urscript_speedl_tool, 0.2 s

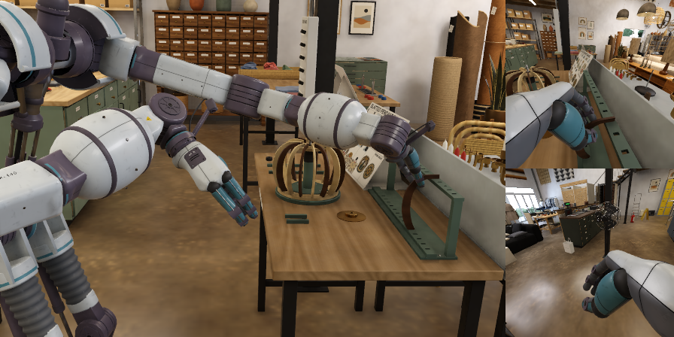R -11 374 951, 57 81 13, 23 0 -97, 15, tips 21 40 154, 33 75 155, 9 75 155. L 483 439 1396, 57 81 14, 10 9 -99, 14, tips 21 -40 153, 34 -75 154, 9 -75 154. Base. Camera 1437, 1 29 96, 100 -2 0

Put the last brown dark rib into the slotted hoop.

speedl(in_tool([0.000, 0.000, 0.000, 0.00, 0.00, 0.00]), a=5) # right
rq_move(224) # right
set_thumb([0.000, 0.000, 0.000]) # right
set_index([0.000, 0.000, 0.000]) # right
set_middle([0.000, 0.000, 0.000]) # right
speedl(in_tool([0.000, 0.000, 0.000, 0.00, 0.00, 0.00]), a=5) # left
rq_move(236) # left
set_thumb([0.000, -0.026, 0.000]) # left
set_index([-0.010, 0.016, 0.000]) # left
set_middle([-0.010, 0.020, 0.000]) # left
set_base([0.000, 0.000, 0.00])
